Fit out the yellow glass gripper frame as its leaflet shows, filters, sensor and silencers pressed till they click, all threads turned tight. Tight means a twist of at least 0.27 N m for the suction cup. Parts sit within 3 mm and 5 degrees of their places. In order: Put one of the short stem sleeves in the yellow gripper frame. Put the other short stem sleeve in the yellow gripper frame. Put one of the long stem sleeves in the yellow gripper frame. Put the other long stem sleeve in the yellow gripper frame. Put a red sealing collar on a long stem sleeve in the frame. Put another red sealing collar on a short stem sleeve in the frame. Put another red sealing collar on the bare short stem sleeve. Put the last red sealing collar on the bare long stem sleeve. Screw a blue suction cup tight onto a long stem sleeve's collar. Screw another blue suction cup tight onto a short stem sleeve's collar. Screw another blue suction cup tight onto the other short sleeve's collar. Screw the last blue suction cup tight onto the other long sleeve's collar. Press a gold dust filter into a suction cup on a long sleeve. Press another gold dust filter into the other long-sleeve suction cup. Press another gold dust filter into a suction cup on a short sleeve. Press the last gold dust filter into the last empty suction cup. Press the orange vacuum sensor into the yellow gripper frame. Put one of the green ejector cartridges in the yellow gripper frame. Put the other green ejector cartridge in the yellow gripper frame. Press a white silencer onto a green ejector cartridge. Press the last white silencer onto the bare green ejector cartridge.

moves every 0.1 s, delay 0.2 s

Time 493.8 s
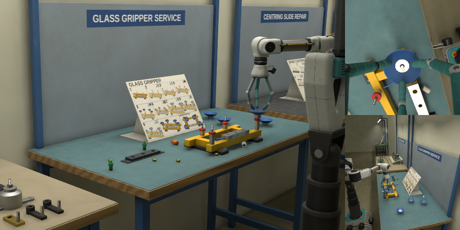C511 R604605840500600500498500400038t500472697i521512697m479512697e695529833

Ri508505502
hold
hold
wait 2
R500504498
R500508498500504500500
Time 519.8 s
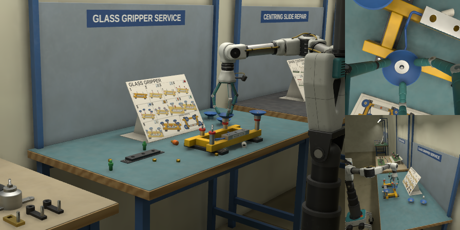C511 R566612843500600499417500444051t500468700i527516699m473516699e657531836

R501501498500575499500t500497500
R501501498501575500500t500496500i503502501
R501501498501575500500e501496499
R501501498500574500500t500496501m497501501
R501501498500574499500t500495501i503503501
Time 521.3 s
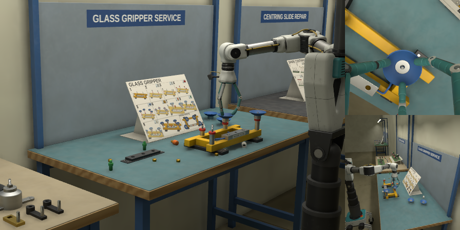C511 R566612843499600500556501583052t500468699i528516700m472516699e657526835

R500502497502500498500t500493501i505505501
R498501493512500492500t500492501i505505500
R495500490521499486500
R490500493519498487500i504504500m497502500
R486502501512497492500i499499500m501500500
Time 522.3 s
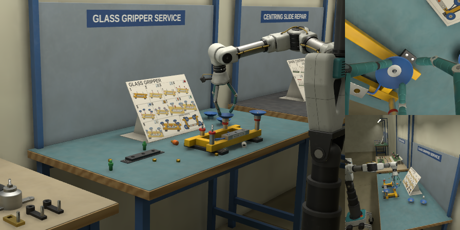C511 R563611848513597520550476583053t500470698i530518700m470517700e643523832

R543506511501489500500
R542505486502489500500t500498501e546499508
R533503465502489499500t500501501
R511502454501489499500t500504501
R490504453501488498500t500506500
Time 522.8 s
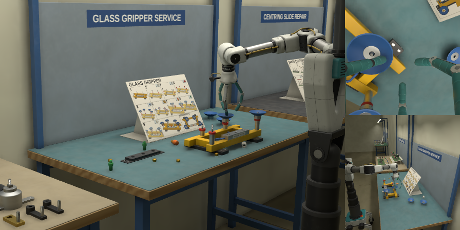C511 R573611857508597522536477590060t500457700i529517700m471517699e658524835

R471505465500487497500t500502500
R458503481500487497500
R455502505500488498500t500492501e460501492
R460501526500488499500t500491501e471504494
R480501539500488500500t500490501e491506499
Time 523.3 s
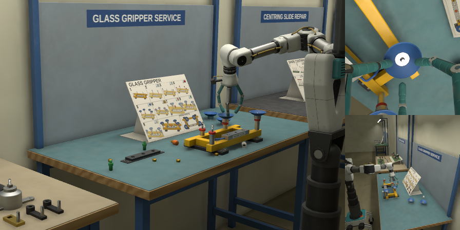C511 R568612843505597524521476595051t500471699i529517700m471517699e654523834

R500501544500488501500t500488502e511507504
R520502536501488502500t500489502e532505508
R536504522501489501500t500495501
R544504498501489500500
R541503476501489500500t500500501
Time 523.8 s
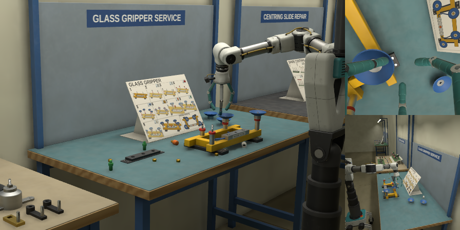C511 R561611857501597523504477597058t500461700i529517700m471517699e651524834

R524502459501488500500t500502500
R504503453501488499500t500503500e504498500
R483503458501488498500e481497498
R465502469501488498500e462495495
R454501491500488499500
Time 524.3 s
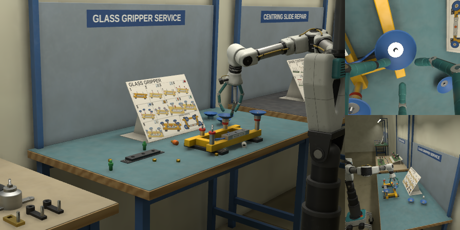C511 R572612848496597524489476596052t500470699i529517700m471517699e666525836

R453501513500488499500t500491502
R468501532500488500500t500490502
R486501541500488501500t500489502
R508502538500488501500
R528504531501488501500e538505507
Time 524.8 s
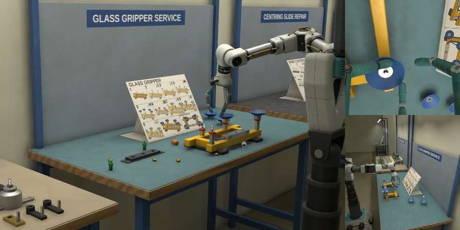C511 R558612848494597523472476593052t500469699i529517700m471517699e652524834

R543504511501489501500
R547502489501489501500t500500501
R535502468501488500500t500502500
R517503456501488499500t500503500
R494504455501488499500e492497499
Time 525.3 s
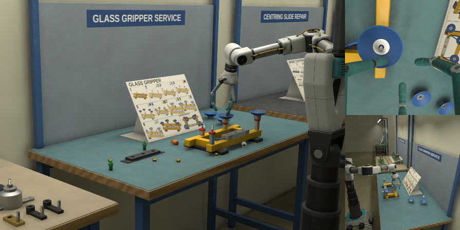C511 R566612856488597521457476587058t500461700i529517700m471517699e666526836

R474502460501488499500
R457502478501488499500t500492501
R451502498500488499500t500491501
R460501520500488500500t500490502
R474501534500488501500t500489502
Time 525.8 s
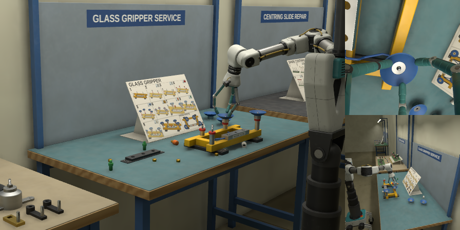C511 R563612842485597520443475578051t500471699i529517700m471517699e663525836

R496502538500488501500e508506502
R518504538500489501500e526507505
R538504523501489501500t500500501e544506506
R548502503501489501500t500501500e553505505
R543503479501488501500t500503500e549505503
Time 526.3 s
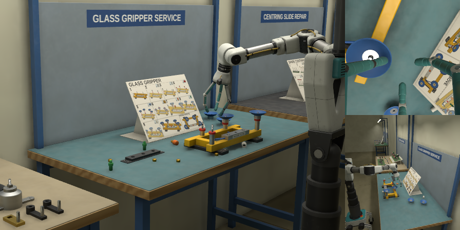C511 R555612854483597516430477567058t500461700i529517700m471517699e658526835

R530503464501488500500t500502500e535503501
R508503454501488500500t500498501e509501500
R486502453501488499500e486500500
R465502466500488499500t500492501e466498499
R453502483500488499500t500491501e456497497
